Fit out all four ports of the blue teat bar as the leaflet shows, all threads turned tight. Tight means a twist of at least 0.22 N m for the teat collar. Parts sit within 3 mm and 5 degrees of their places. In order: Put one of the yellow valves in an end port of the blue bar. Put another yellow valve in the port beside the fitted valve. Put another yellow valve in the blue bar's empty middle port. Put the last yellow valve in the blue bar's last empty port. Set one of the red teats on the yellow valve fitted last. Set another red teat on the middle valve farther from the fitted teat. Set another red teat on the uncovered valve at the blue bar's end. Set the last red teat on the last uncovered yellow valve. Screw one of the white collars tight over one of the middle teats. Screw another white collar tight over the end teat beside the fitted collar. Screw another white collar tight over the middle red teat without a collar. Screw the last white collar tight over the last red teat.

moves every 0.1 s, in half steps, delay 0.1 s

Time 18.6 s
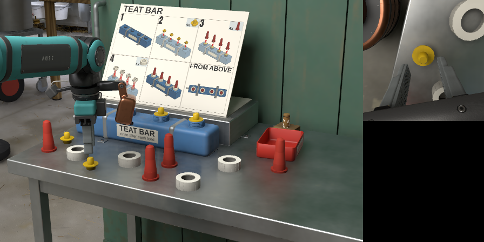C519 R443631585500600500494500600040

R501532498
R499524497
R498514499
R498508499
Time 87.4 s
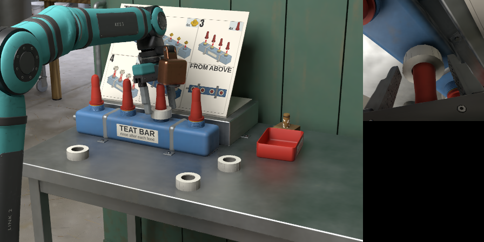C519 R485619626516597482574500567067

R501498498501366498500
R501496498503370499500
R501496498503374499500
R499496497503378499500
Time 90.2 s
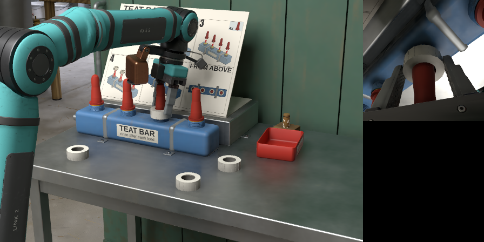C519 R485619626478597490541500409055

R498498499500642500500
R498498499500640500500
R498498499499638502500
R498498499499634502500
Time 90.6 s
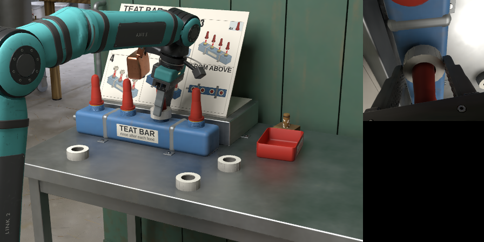C519 R485619625479597510457500410055

R498498499500630500500
R497498501500624500500
R497498501500620500500
R497498501502618501500
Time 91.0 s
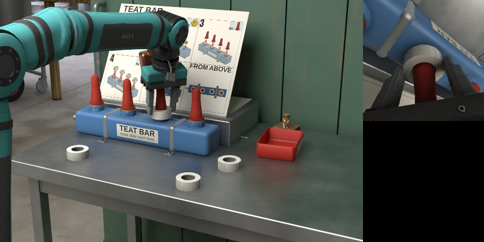C519 R485619625492597522406500467055

R497498501502616501500
R499498502502614501500
R499498502502614501500
R499498502502612501500
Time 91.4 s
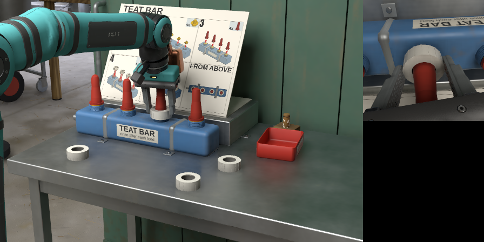C519 R485619625509597522407500537055

R499498502502614501500
R499498502502614501500
R500498500503616499500
R500498500503618499500
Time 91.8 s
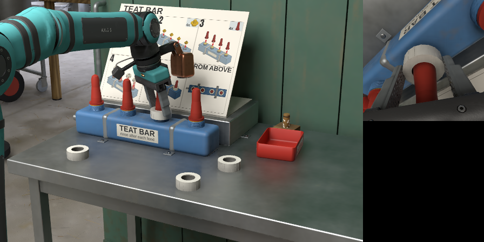C519 R485619625521597511453500589055

R500498500501622498500
R500498500500626500500
R500498500501630498500
R500498500501634498500
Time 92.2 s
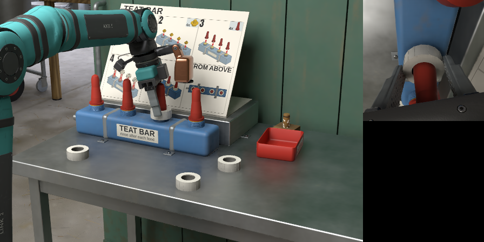C519 R485619626523597493527501596055

R500498500501636498500
R501498498500640500500
R501498498500642500500
R501498498500644500500
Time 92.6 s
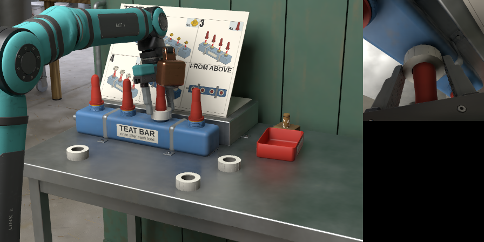C519 R485619626510597478590500544055

R501498498500632500500
R501498498500590500500
R498498499498544499500
hold
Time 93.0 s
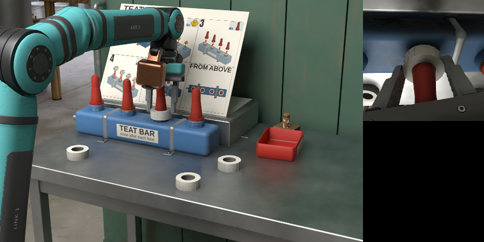C519 R485620626494597477597500475055

hold
hold
R499498497501450498512
R499496497501400498500
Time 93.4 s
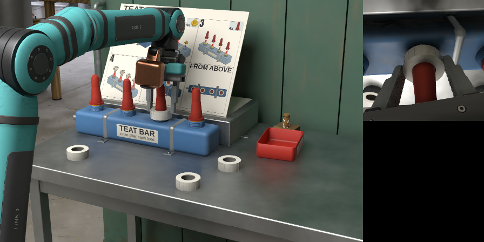C519 R485620626493597476596500473055

R498496499500364500500
R498496499500356500500
R501498498500358500500
R499496497501360498500
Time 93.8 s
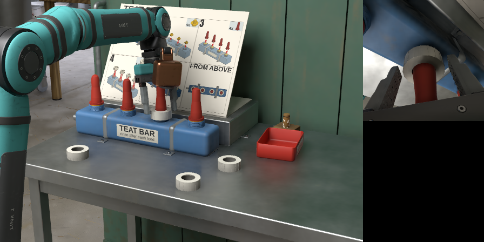C519 R485620626511597479587500550067

R501496498501364498500
R499496497501366498500
R501498498501370498500
R501498498503374499500
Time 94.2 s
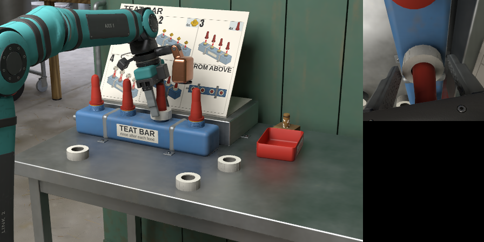C519 R485619626523597494521501598067

R501498498502380501500
R499496497502382501500
R499496497502384501500
R499498497503386499500
